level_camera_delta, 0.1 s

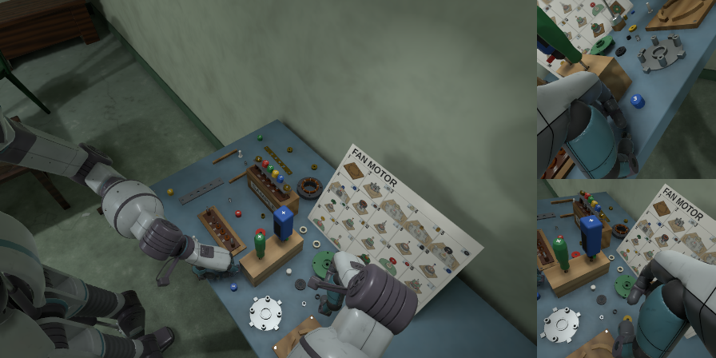R 115 771 279, -29 95 -11, 30 20 93, 15, tips 24 33 133, 26 83 135, 8 54 93. L -168 996 414, 0 100 1, -99 0 -13, 8, tips 24 -38 133, 26 -78 135, 9 -54 93. Base. Camera 999, -1 79 62, 100 2 0

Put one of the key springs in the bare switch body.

R500500500500500500501t500499500i500500500m501500500 L500506500500500500501t500500500i500500500m500500500 B500500500
